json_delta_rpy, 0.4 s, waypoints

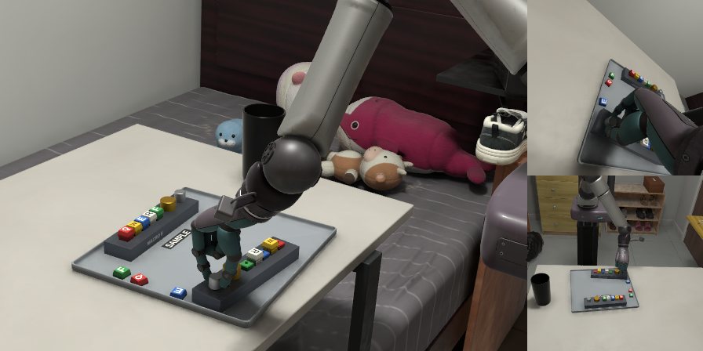R 499 231 51, 0 0 -100, 100 -6 0, 8, tips 15 29 125, 16 61 126, 6 44 70, -10 41 62, -22 39 56. Base. Camera -109 1058 675, 49 -77 -41, -83 -56 5

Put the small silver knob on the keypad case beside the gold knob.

{"arm": {"position": {"x": 0.1, "y": 0.1, "z": 0.0}, "rotation": {"roll": 0.1, "pitch": 0.0, "yaw": -0.5}, "grip": 0.15, "thumb": {"thumb_x": -0.1, "thumb_y": -5.2, "thumb_z": 0.2}, "index": {"index_x": -0.1, "index_y": 4.5, "index_z": 0.3}, "middle": {"middle_x": -0.1, "middle_y": -0.2, "middle_z": 1.5}, "ring": {"ring_x": -0.1, "ring_y": 0.1, "ring_z": -0.1}, "little": {"little_x": 0.6, "little_y": 0.0, "little_z": 0.8}}, "base": {"forward": -0.8, "left": 0.3, "turn_left": 0.0}}
